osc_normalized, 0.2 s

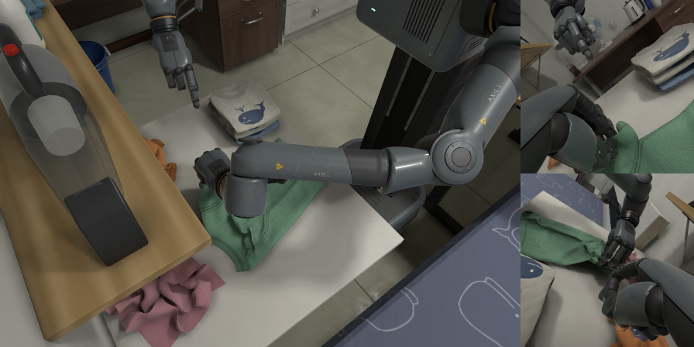R 567 -233 884, 3 9 -100, 33 94 9, 0, tips 35 78 94, 30 110 121, 6 40 65, -13 37 59. L 620 -18 803, -1 -31 -95, 3 95 -31, 0, tips 17 -42 121, 24 -57 124, 6 -56 123, -13 -53 121. Base. Camera 816 426 1496, -33 -47 -82, -81 58 0

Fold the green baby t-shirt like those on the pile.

[0.000, 0.000, 0.000, 0.000, 0.000, 0.000, 1.00, 0.000, 0.000, 0.000, 0.000, 0.000, 0.000, 0.000, 0.000, 0.000, 0.000, 0.000, 0.000, -0.023, 0.077, 0.064, -0.156, 0.000, 0.092, 0.99, 0.000, 0.000, 0.000, 0.000, 0.000, 0.000, 0.000, 0.000, 0.000, 0.000, 0.000, 0.000, 0.000, 0.000, 0.000]
